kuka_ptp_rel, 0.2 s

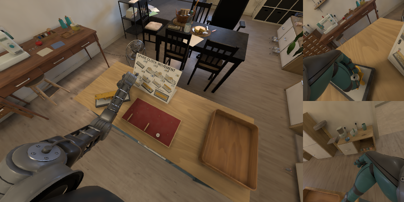R joints -56 11 68 144 54 -58 86, 254 -553 293, 78 25 -57, 9 -95 -29, 96, tips 15 -12 123, 21 106 124, 4 106 125, -13 107 122. L joints 21 19 8 80 -22 -99 80, 516 541 95, 0 0 -100, 15 -99 0, 19, tips 16 -29 124, 23 -62 126, 7 -64 125, -10 -40 63. Torso joints 417. Base. Head 36 59. Camera 215 40 786, 42 31 -85, 59 -81 0

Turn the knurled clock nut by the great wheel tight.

R: PTP_REL {A1 0.00, A2 0.01, A3 0.00, A4 -0.05, A5 0.01, A6 0.03, A7 -0.05}
L: PTP_REL {A1 -8.11, A2 4.44, A3 0.57, A4 7.98, A5 10.82, A6 10.96, A7 -16.87}
L: GRIP(3.7)
L: SET_thumb({thumb_x 0.0, thumb_y -3.8, thumb_z -1.0})
L: SET_index({index_x -0.1, index_y 2.3, index_z -0.6})
L: SET_middle({middle_x -0.9, middle_y 1.4, middle_z -0.3})
L: SET_ring({ring_x 0.0, ring_y 0.0, ring_z -2.8})
